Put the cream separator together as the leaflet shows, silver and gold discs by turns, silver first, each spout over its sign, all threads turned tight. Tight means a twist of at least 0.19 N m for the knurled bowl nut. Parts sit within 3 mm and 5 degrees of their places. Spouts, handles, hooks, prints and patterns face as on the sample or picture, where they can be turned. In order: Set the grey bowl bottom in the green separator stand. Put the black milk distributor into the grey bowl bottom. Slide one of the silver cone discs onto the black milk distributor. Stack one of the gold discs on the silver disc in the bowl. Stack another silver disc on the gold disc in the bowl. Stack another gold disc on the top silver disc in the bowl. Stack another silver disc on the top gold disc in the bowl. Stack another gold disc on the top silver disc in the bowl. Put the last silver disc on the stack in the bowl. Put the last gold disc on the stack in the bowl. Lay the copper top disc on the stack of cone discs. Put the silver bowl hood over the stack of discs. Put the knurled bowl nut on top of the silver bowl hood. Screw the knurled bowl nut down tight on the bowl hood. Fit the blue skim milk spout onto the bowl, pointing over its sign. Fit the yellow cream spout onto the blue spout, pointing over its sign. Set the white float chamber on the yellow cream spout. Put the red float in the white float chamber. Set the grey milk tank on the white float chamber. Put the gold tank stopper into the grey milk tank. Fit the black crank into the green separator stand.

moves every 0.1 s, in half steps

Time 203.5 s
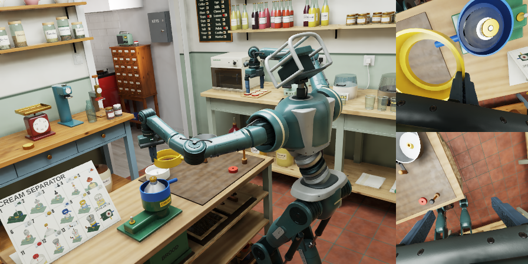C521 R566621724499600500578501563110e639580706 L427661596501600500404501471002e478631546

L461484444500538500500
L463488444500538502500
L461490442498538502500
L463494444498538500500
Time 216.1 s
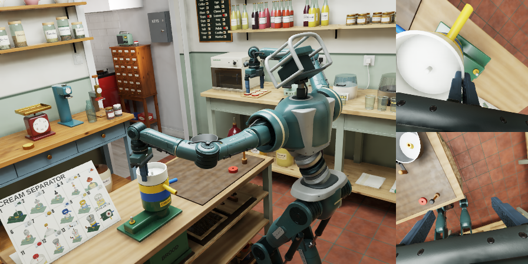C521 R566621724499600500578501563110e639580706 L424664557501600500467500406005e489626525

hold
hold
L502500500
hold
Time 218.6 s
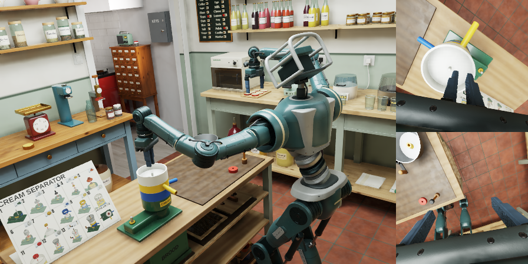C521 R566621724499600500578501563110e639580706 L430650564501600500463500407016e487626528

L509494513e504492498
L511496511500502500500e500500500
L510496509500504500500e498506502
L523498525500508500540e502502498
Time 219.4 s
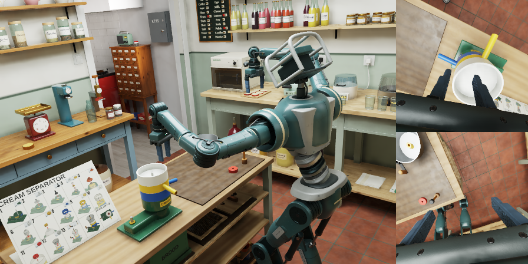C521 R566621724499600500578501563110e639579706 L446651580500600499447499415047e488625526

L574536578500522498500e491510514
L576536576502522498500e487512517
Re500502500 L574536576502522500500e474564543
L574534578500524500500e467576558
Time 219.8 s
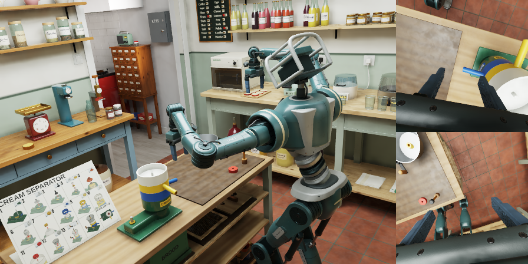C521 R566621724499600500578501563110e639580706 L460657595499600499434499425066e486627530

L587548589500526498500e464584570
L597556596502528496500e468574574
L581542585502524498500e474536567
L572532576502522500500e478516567
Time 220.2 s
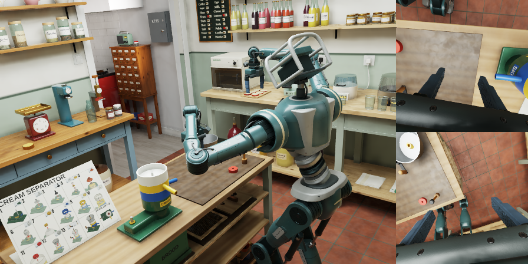C521 R566621724499600500578501563110e639580706 L476666612500600499423500437066e479640545

L572534576500522500500e478512573
L572534576500524500500e480502577
L572534576500524500500e481494579
L574536576502522500500e485488581
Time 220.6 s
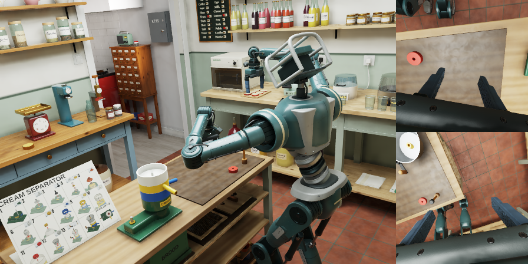C521 R566621724499600500578500563110e639580706 L494674630499600499412499453066e475641562

L572538576502522498500e493496590
L570540574500522498500
L568546572500522500500
L566554570502520500500
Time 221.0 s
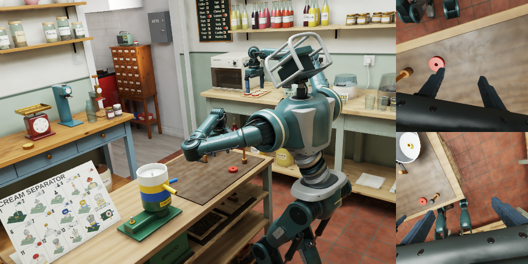C521 R566621724499600500578500563110e639580706 L509683646499600499405499468066e475644582

L564562566502520500500
L555570557502516500500
L541576546502510500500
L526570530500506500500
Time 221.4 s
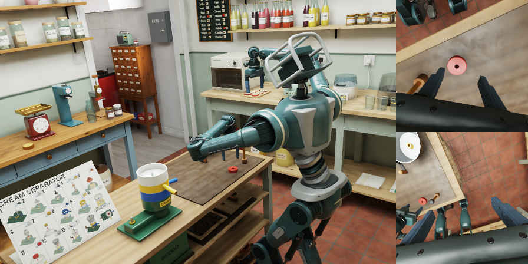C521 R566621724499600500578501563110e639580706 L520696658499600499402499479066e480652597

L513552513
L506530504
L500512502502500498500
hold
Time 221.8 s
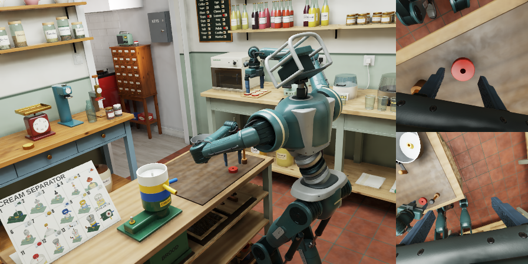C521 R566621724499600500578501563110e639580706 L523706661500600499402499481066e482656598

hold
hold
hold
L500514498
L500530496
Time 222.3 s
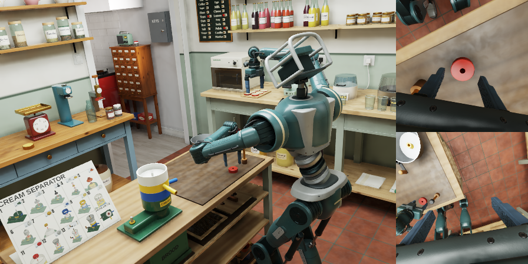C521 R566621724499600500578501563110e639580706 L523707661500600500402500481066e482656598

L498536498
L498532500
L500526500
L502518500
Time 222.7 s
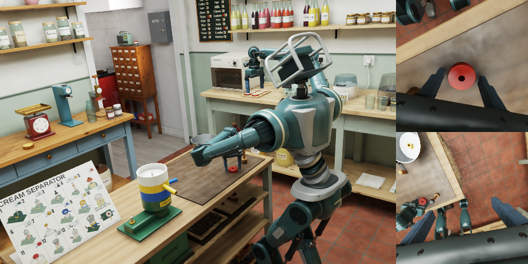C521 R566621724499600500578501563110e639580706 L523713660500600500402500481066e483659597

hold
L500502500
L500500500500500500474
hold
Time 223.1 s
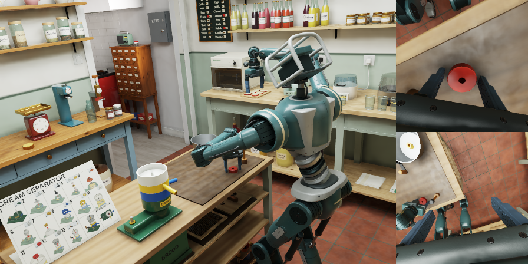C521 R566621724499600500578501563110e639580706 L523715660500600500402500481062e483660597

hold
hold
L500496500
L500482500
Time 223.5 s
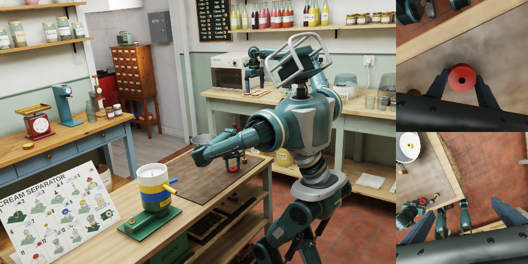C521 R566621724499600500578501563110e639580706 L523715660500600500402500481051e483660597

L496464498
L487440489
L477424479
L464420464
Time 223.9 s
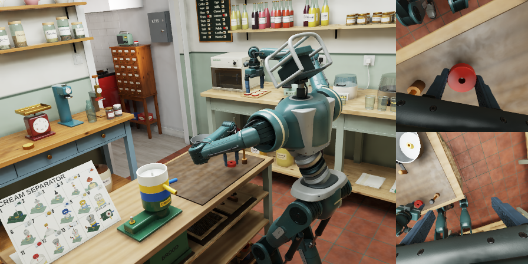C521 R566621724499600500578501563110e639580706 L520703658500600500402500481051e480654595

L451426453
L441434445
L437442440
L434448436
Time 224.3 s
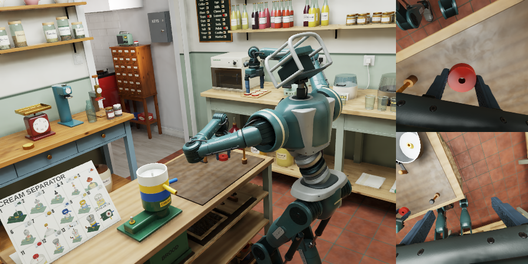C521 R566621724499600500578501563110e639580706 L508688647500600500402500481051e475646580

L432454436
L430458434
L430460434
L428462434
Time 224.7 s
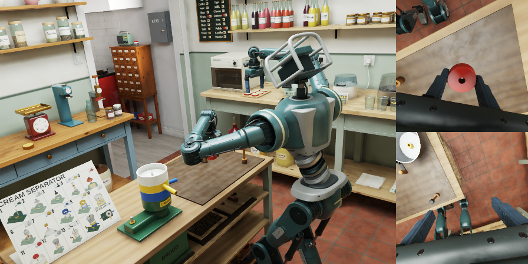C521 R566621724499600500578501563110e639580706 L495680634500600500402500481051e474639561

L428464434500500502500
L428464432
L430462432
L428462432
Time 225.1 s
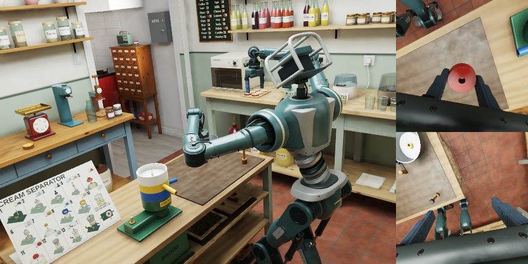C521 R566621724499600500578501563110e639580706 L477670618500600500402500481051e478633545

L428462434
L430464434
L430464432
L428462432
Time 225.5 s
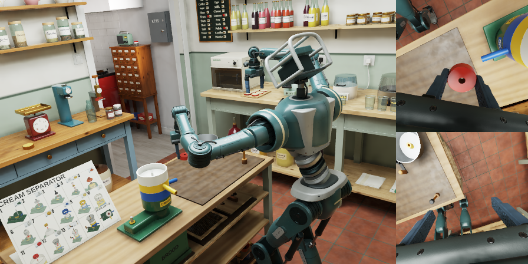C521 R566621724499600500578501563110e639580706 L464663605500600500402500481051e483629534

L428462432
L428466434
L428468432
L426472430
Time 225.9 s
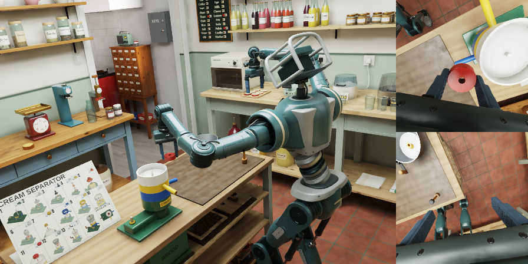C521 R566621724499600500578501563110e639580706 L446655588501600500402501481051e485627531

L426478430
L432494436
L441510445
L460522466
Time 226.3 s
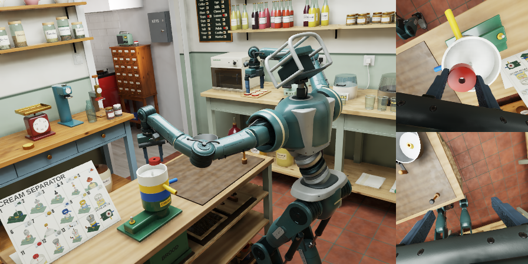C521 R566621724499600500578501563110e639580706 L433652576501600500402501481051e485627531

L481526485
L494516496
hold
hold
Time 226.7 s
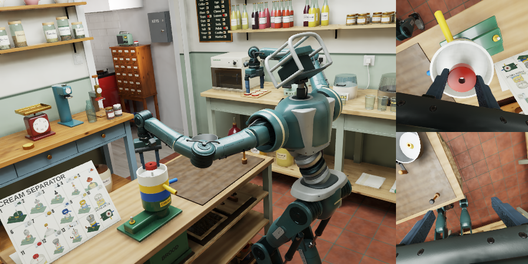C521 R566621724499600500578501563110e639580706 L429656572500600500402500481051e485627530

L498510502
L498520502500500498500
L498524502
L500524500
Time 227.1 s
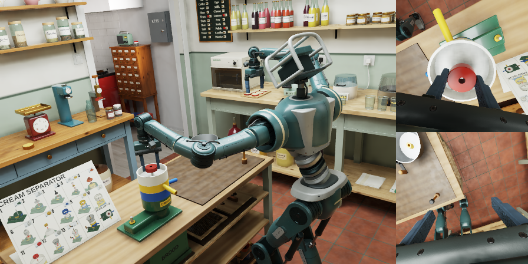C521 R566621724499600500578501563110e639580706 L428660572501600500402501481051e485627530

L500524500
L500524500
L500520500
L500514500
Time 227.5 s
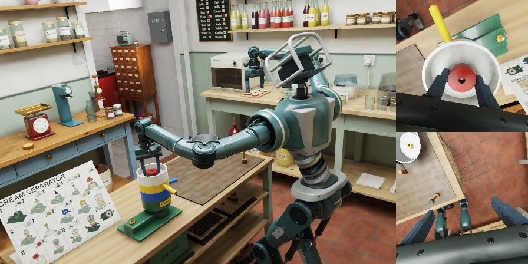C521 R566621724499600500578501563110e639580706 L428665572501600500402501481051e486627529

L500508500
hold
hold
L500500500500500500516
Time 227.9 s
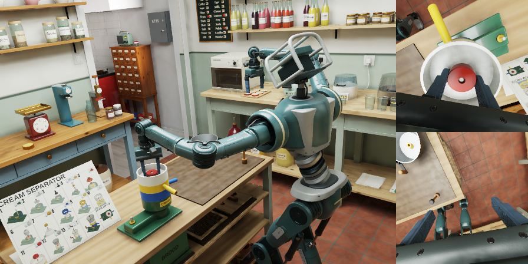C521 R566621724499600500578501563110e639580706 L428666572501600500402501481051e487627529

hold
hold
hold
L500496500
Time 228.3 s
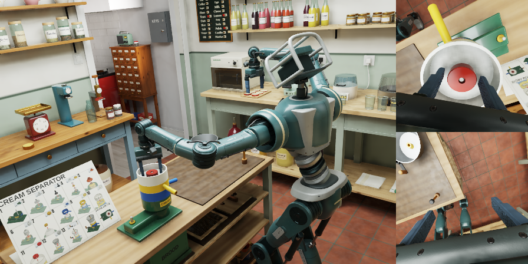C521 R566621724499600500578501563110e639580706 L428666572501600500402501481067e487627529

L500482502
L504462506
L512444527500496498500
L523438551500488498460
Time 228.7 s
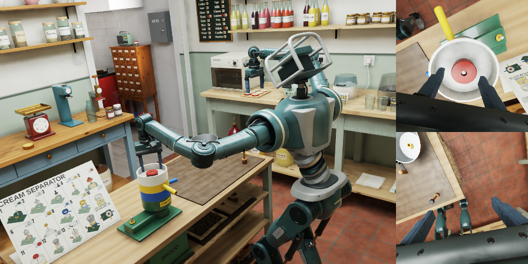C521 R566621724499600500578501563110e639580706 L430658575502600500402501480067e485628531

Re500500500 L532456576500480496460e476498541
L541482592502474494460e478496541
L544502601502470494466e480502543
L544516601502470494500e480506543
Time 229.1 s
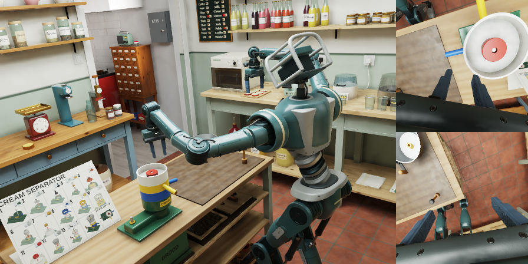C521 R566621724499600500578500563110e639580706 L438653593504600501407504462034e480628540

L542524601502470494500
L542528601504470494500
L544530599504470494500
L542530599504470494500
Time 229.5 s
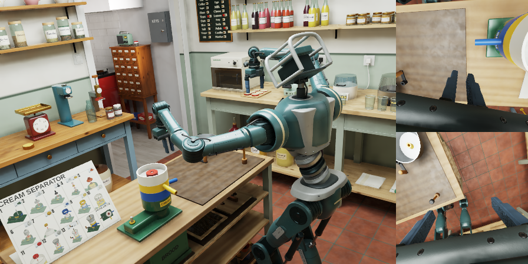C521 R566621724499600500578500563110e639580706 L447658615507600504418509443018e476630551

L540530598504470496500
L542530599504470496500
L542530599504470496500
L542530599504470496500
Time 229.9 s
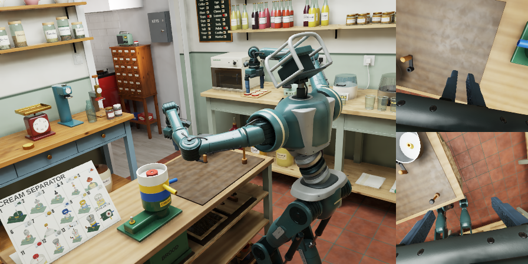C521 R566621724499600500578500563110e639580706 L457665637509599509433512426018e473634564

L540532598504470496500e496512566
L540530598506470496500
L540530600506470496500
L540530600504470496500
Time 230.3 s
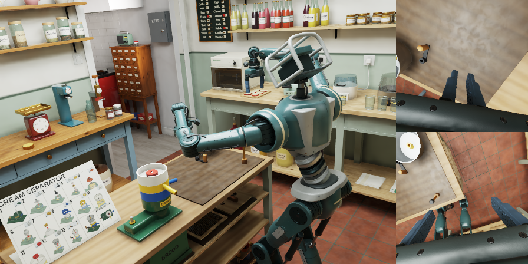C521 R566621724499600500578500563110e639580706 L466672658508599514452517414018e473637579

L540530598504470498500
L540530598506470498500
L540532598506470498500
L540530598506470498500
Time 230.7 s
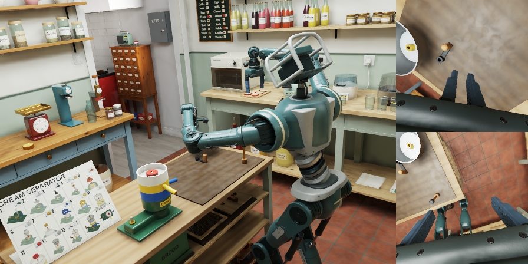C521 R566621724499600500578500563110e639580706 L475679680506598519473520406018e477641596

L540530598506470500500
L538530598506470500500
L537528592506472500500
L533524584506476500500
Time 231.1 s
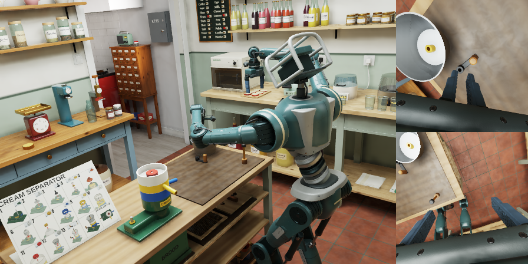C521 R566621724499600500578500563110e639580706 L483685701502597524494524403018e486643614

L525518562504484500500
L514510539502492500500
L505504518
hold
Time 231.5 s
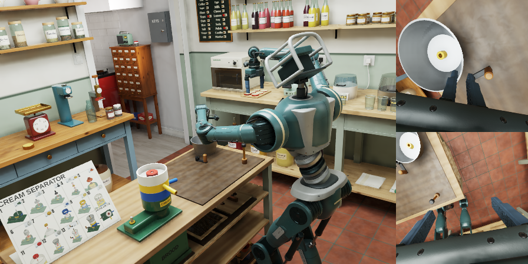C521 R566621724499600500578501563110e639580706 L487688711500597525502525403018e492642622

hold
hold
hold
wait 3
L498512502
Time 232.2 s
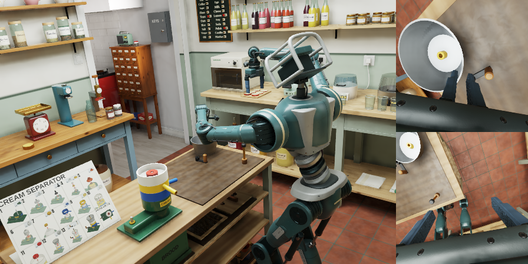C521 R566621724499600500578501563110e639580706 L487688711500597526501526403018e492643622

L498524506
L500530508
L501530510
L500530508
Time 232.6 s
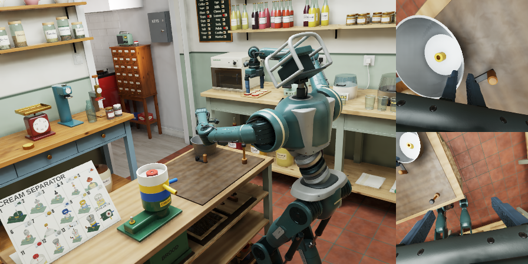C521 R566621724499600500578501563110e639580706 L487695712500597526501526403018e493645623

L500526506
L500520504
L500512504
L500506502
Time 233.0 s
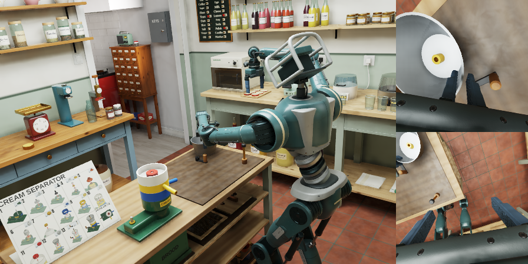C521 R566621724499600500578501563110e639580706 L487698713500597526501526403018e495646624

hold
hold
L500498500500500500482
hold
hold
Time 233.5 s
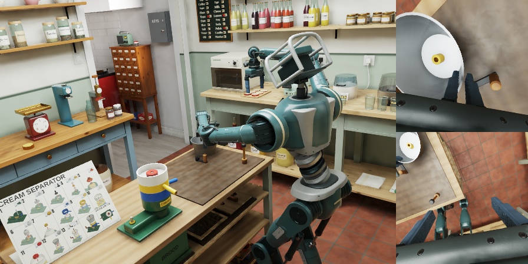C521 R566621724499600500578501563110e639580706 L487698713500597526501526403014e495646625

hold
hold
hold
L498492498
L498476496
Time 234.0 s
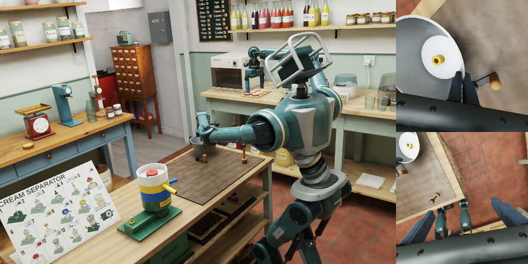C521 R566621724499600500578501563110e639580706 L487698713500597525501525403005e495646625

L491456481502500500500
L483442455504502500500
L472440430502504500500
L467444418500506500500
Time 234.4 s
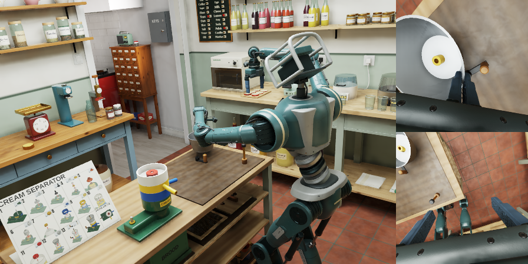C521 R566621724499600500578501563110e639580706 L483687704500597526500526403005e487643616

L463450412500506500500
L463456410502506500500
L463458408502506500500
L463460408500506500500
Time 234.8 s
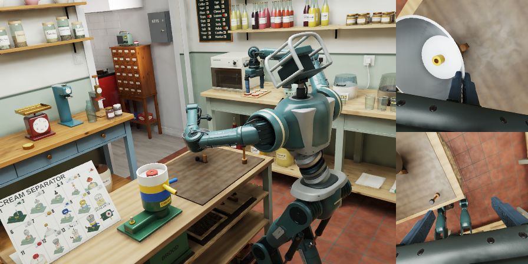C521 R566621724499600500578501563110e639580706 L476679687501597526496526403005e478641597

L463460408500506498500
L461460408502506498500
L461462406502506500500
L461462406500506500500
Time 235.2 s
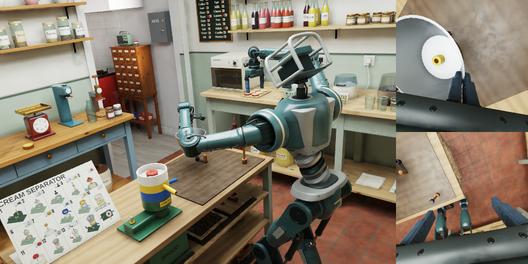C521 R566621724499600500578501563110e639580706 L467670665502597526491526404005e474638579

L463462408500506500500
L463462408502506500500
L461462406502506500500
L461462406500506500500
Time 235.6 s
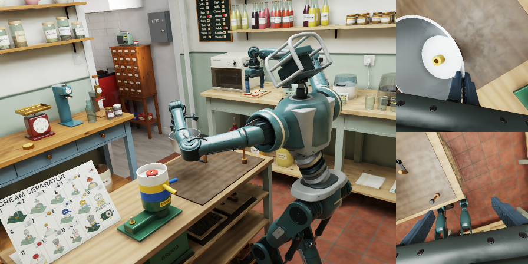C521 R566621724499600500578501563110e639580706 L460663647504597526487526404005e474635562

L463462408500506500500
L463462410
L461462408502504500500
L461460408502506500500
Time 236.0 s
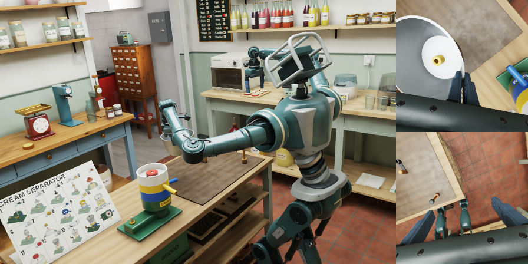C521 R566621724499600500578501563110e639580706 L452655627505597525484526405005e477631548

L461462408500506500500
L463462408500506502500
L463462408500506500500
L463462408502506500500
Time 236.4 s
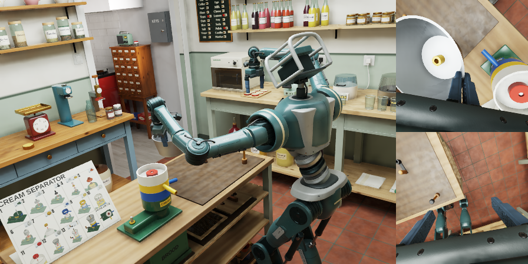C521 R566621724499600500578501563110e639580706 L442645604506597525478525406005e480628539

L468468422502504500500
L477478445500502500500
L484484463500502500500
L486486469
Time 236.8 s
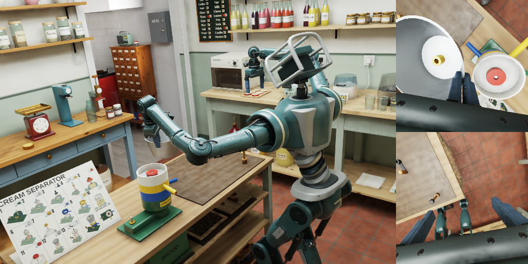C521 R566621724499600500578501563110e639580706 L437640590507597525476526406005e482627536

Re498500500 L488486469502502500500e507486490
L488486469e509480488
Re502496498 L488486469502502502500e509480488
L488488469e508482492
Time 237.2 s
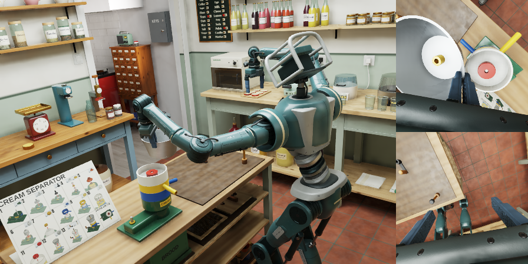C521 R566621724499600500578501563110e639579706 L434638584507597525474526407005e483623534

L488486469502502500500e506484494
L488486469e504484498
L488488469500502500500e504482498
L488488469e506480496
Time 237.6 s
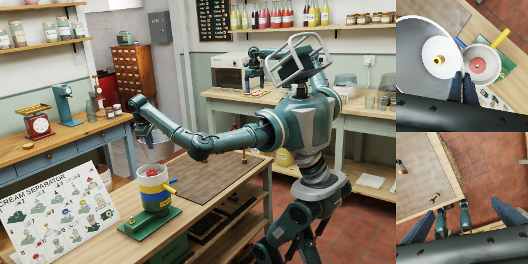C521 R566621724499600500578501563110e639579706 L431636578508597525473526407005e484620533

L484484459502502500500e508466492
L477484443502504500500e512462493
L472484430e510460499
L470494424500504502500e506472502
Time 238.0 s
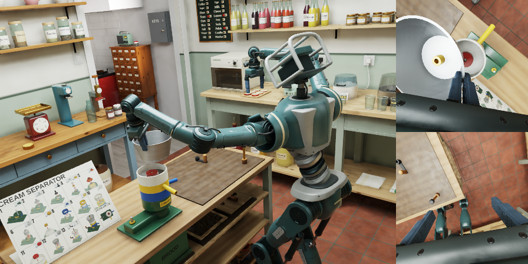C521 R566621724499600500578501563110e639579705 L426633565509596525471526408005e486613532

L470506424
L479518447500502500500
L490526473
L496518492
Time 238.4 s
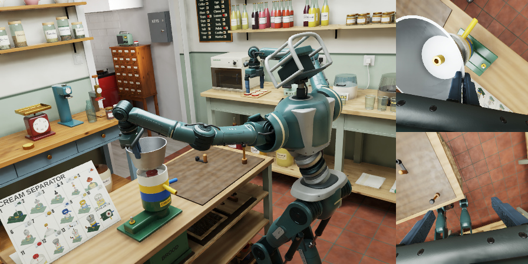C521 R566621724499600500578501563110e639579705 L422635554509597524469526409005e486611533

hold
hold
hold
hold
L506500500
